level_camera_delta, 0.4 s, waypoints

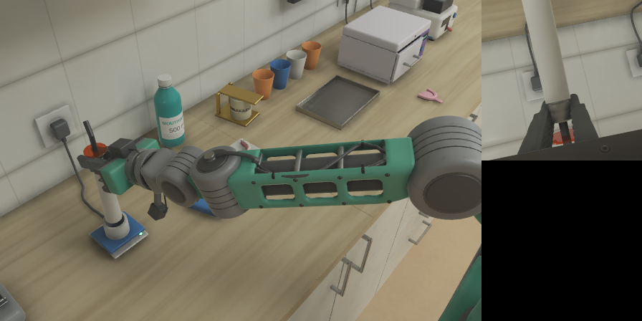R -286 556 648, -78 32 54, -58 -1 -82, 22. Camera 1680, 0 66 75, 100 0 0

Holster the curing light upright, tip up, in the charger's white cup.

R501506500501500500478
